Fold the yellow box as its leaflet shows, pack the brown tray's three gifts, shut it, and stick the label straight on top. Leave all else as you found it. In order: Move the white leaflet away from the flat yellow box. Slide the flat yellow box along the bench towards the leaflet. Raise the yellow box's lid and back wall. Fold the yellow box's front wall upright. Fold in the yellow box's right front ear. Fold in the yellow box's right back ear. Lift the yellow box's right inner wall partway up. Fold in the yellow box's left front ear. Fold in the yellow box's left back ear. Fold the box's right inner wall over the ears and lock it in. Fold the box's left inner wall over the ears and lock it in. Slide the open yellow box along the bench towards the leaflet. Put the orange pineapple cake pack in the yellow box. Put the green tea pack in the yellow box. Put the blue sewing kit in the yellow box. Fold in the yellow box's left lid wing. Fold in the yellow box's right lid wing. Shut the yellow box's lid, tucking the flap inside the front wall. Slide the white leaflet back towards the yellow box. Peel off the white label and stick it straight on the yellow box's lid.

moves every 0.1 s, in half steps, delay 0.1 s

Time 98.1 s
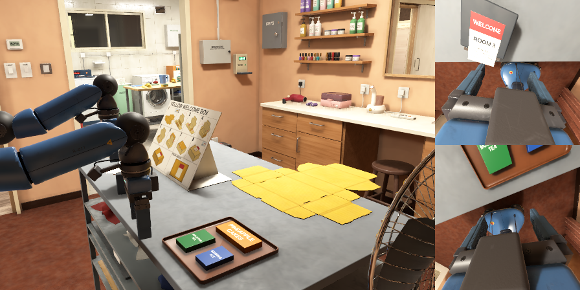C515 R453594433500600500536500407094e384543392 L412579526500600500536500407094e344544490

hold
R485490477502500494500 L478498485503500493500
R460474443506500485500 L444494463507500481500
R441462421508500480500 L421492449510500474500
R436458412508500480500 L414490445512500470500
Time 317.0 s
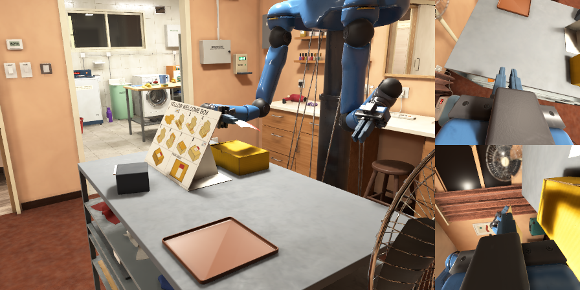C515 R518566597553505415489599499000e555568689 L613570525438564455441500581012e645573619

R490536502493500517500 L415518558511502494500
R486540504493498520500 L400520569514502493500
R486538504491498519500 L403518572514502493500
R489536504491500519500 L404516573511504494500
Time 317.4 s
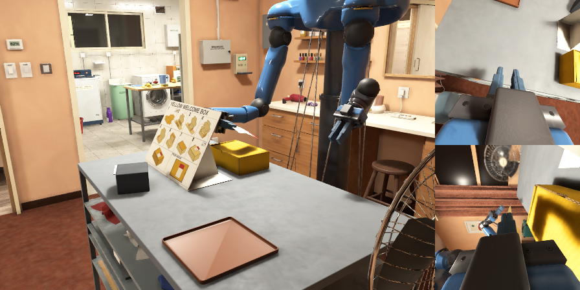C515 R516574598553507415477597494000e554568688 L596573537441571461442496581027e646573625

R493532502493500517500 L404512573508504494500
R494526500494500513500 L406510574507504495500
R497522500496500510500 L407508576504504495500
R500512500498500506500 L407506578503504497500
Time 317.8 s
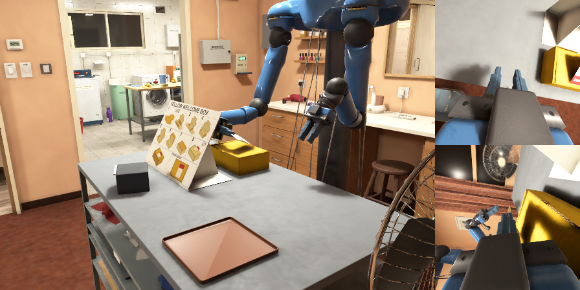C515 R514580598552508415465593488000e552567688 L575576553444576467443494582028e651573626

L409502580500504497500
L408498581497506497500
L409498583496506499500
L412496582496504499500
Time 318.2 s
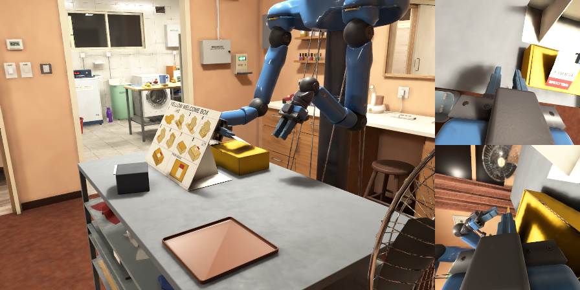C515 R514581598552508415464592487000e552567688 L554577571445577467446497584028e649573620

L416496581497504497500
L434506575500504494500
L455516567505502491500
L466522563508500491500
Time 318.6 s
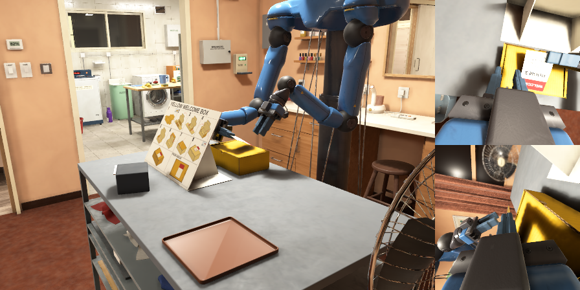C515 R514582598552508415464592487000e552567688 L537578589448579467447501585028e636573616

L469524560508500491500
R500500500 L472530550505502494500
L478534537503502497500
L485536527
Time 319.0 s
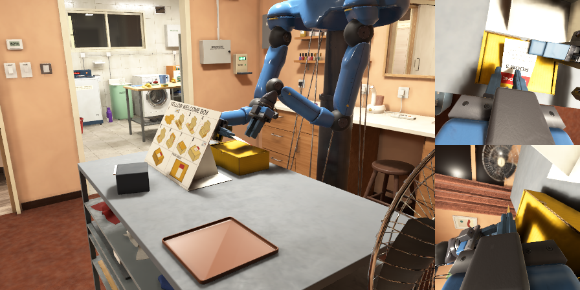C515 R514582598552508415464592487000e552567688 L532584600452583470448500585028e631572617

L490536518
L495534509
L497528503
R503502503 L500524500
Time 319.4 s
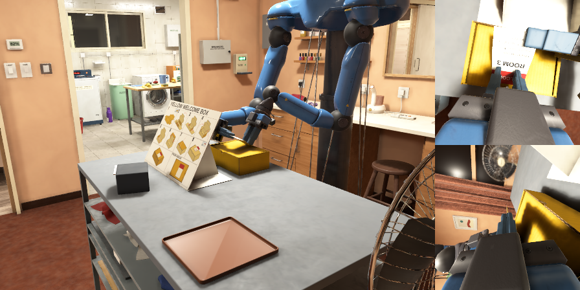C515 R514582598552508415464592487000e552567688 L530592603452583471448500585028e632572618

R503504503 L502520501
R500502500 L504518501
R498498499500500500512
hold
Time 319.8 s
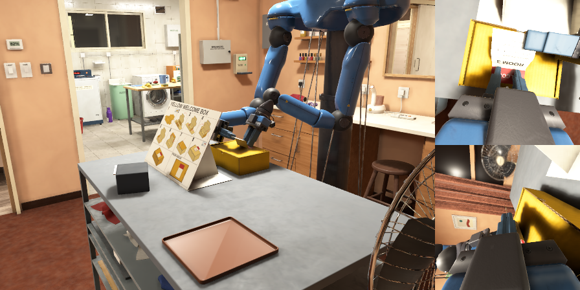C515 R515583599552509415464592488000e553567688 L529593603451582470448500585028e633573618

hold
hold
hold
hold
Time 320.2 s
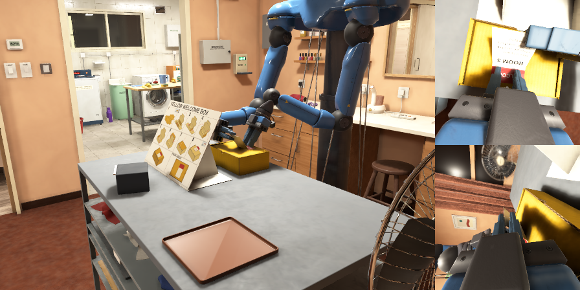C515 R515582599552509415464592487012e553567688 L530594603451582470448500585028e633573618

R497502503
R491500513
R483500525
R477500536
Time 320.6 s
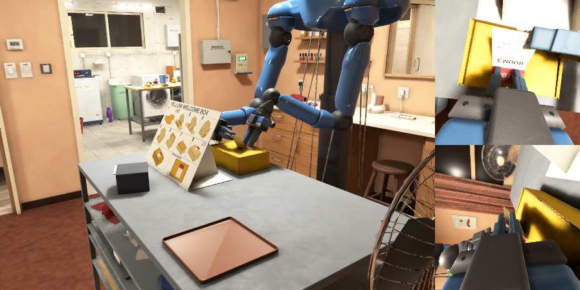C515 R513582601552509415464592488012e552567688 L530594603451582470448500585028e633573618

R474500539
R483500525 L501512498
R493500508
hold
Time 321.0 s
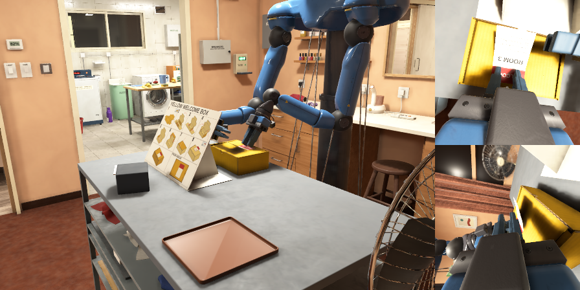C515 R509582607552509415464592487012e551567690 L530594603451582470448500585028e633573618

hold
hold
hold
R500502497
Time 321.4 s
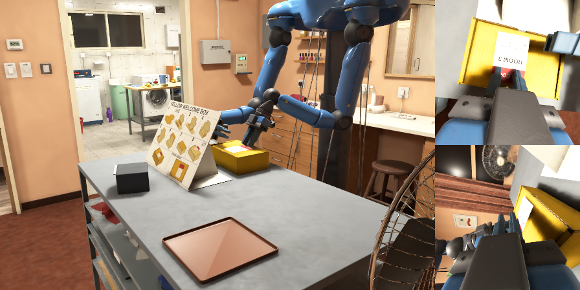C515 R509582607552509415464592487012e550567690 L530594603451582471448500585028e633573618

hold
hold
hold
R478486516500500500540
R457472531500500500540 L501510498
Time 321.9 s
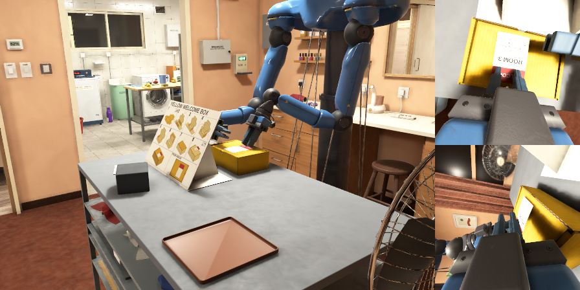C515 R509582607552509415464592487012e549566690 L530594603451582471448500585028e633573618

R449466537500500500540 L498500499500502497500
R450466536500500500540 L494490498500504497500
R453464536500500500540 L484488491501504498500
R454464537500500500531 L479496487
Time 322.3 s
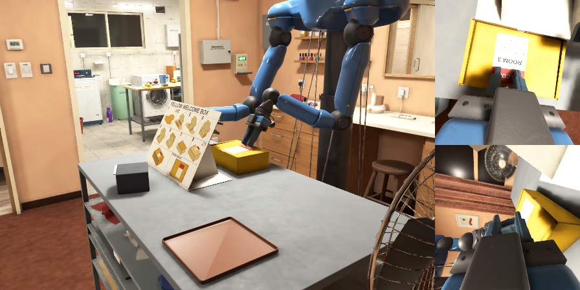C515 R498575616552509415464592487046e542564692 L528593603452583471450500586028e631572618

R454464537 L485510490
R457468534 L494522495
R474480520 L498516499
hold
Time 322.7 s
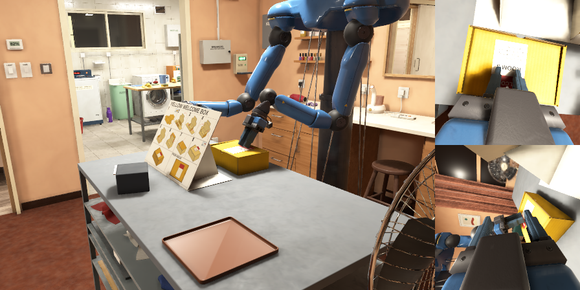C515 R489568623552509415464592488070e536560693 L525594601451583472450500587028e629572617

L498500499
L495490496
L484488491
L478494489
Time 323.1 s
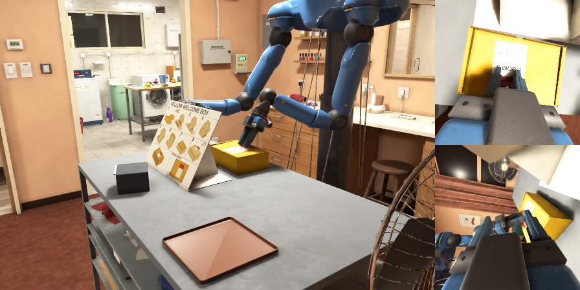C515 R488567623552509415464592488070e535560693 L524593600452583472450500587028e627572617

L485510492
L493522496
R500500500 L498516499
L501510498
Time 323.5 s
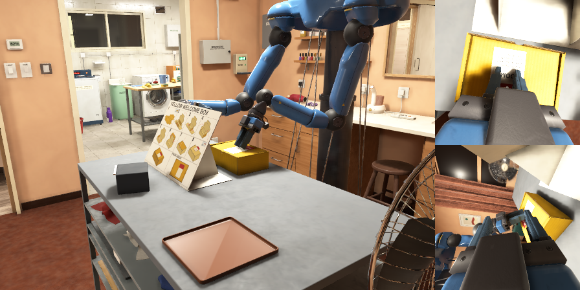C515 R488567623552509415464592487070e535560693 L521594599451583472450500587028e625571617

L500500497
L495488496
L485486490
L479494487
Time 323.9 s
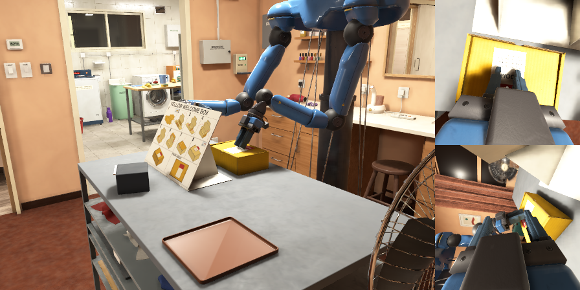C515 R488567623552509415464592488070e535560693 L521593598452583472450500587028e625571617

L484512491
L493522496
L498516499
hold
